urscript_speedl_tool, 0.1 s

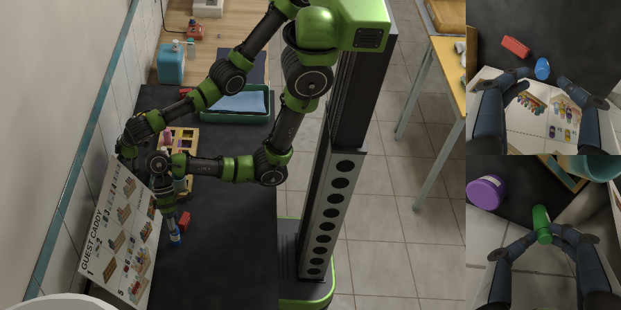R -357 1319 1093, -14 95 -26, 63 -12 -77, 16, tips 0 -16 145, 12 16 147, -12 18 146. L -168 1292 864, 9 100 2, 20 0 -98, 43, tips 0 31 145, 12 -29 147, -12 -29 146. Base. Camera 1416, 2 74 67, 100 -2 0

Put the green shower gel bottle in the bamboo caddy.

speedl(in_tool([-0.004, 0.003, -0.073, 0.00, 0.00, 0.00]), a=5) # right
rq_move(252) # right
set_thumb([0.000, 0.000, 0.000]) # right
set_index([0.000, 0.000, 0.000]) # right
set_middle([0.000, 0.000, 0.000]) # right
speedl(in_tool([0.000, 0.000, 0.000, 0.00, 0.00, 0.00]), a=5) # left
rq_move(168) # left
set_thumb([0.000, 0.000, 0.000]) # left
set_index([0.000, 0.000, 0.000]) # left
set_middle([0.000, 0.000, 0.000]) # left
set_base([0.000, 0.000, 0.00])
